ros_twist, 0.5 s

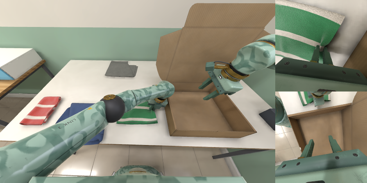R 434 -313 240, 16 14 -98, 99 0 16, 50. L 477 -98 16, 1 21 -98, -1 -98 -21, 12. Base. Head 0 49. Camera 154 0 566, 66 0 -75, 0 -100 0

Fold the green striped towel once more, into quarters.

right_twist: {linear: {x: 0.000, y: 0.000, z: 0.000}, angular: {x: 0.00, y: 0.00, z: 0.00}}
right_gripper: {position: 0.050}
left_twist: {linear: {x: -0.002, y: 0.004, z: 0.000}, angular: {x: 0.03, y: 0.00, z: 0.02}}
left_gripper: {position: 0.006}
cmd_vel: {linear: {x: 0.000, y: 0.000}, angular: {z: 0.000}}
head: {pan: 0.00, tilt: 0.00}
